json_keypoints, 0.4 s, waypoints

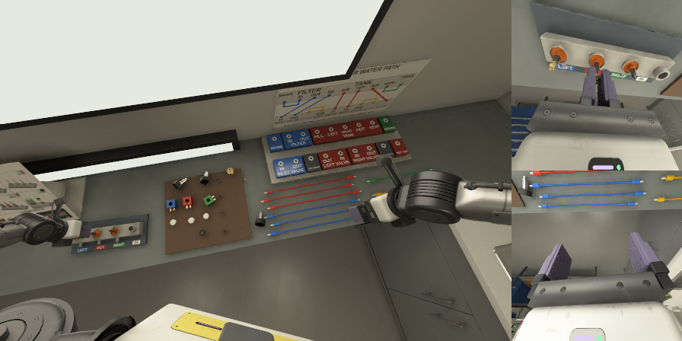R 370 -269 331, 7 5 -100, 52 -85 -1, 94. L 128 629 106, 0 0 -100, 34 -94 -1, 8. Base. Head 12 69. Camera 215 12 838, 36 8 -93, 21 -98 0
{"right": {"points": [362.0, -275.1, 451.0, 340.1, -220.0, 332.1, 399.7, -317.2, 330.8]}, "left": {"points": [128.3, 628.7, 226.0, 132.6, 615.9, 106.0, 122.9, 642.4, 106.1]}, "base": [0.0, 0.0, 0.000], "head": [0.211, 1.199]}

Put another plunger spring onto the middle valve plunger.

{"left": {"points": [127.5, 627.7, 217.9, 131.8, 615.0, 97.8, 122.2, 641.3, 98.0]}}
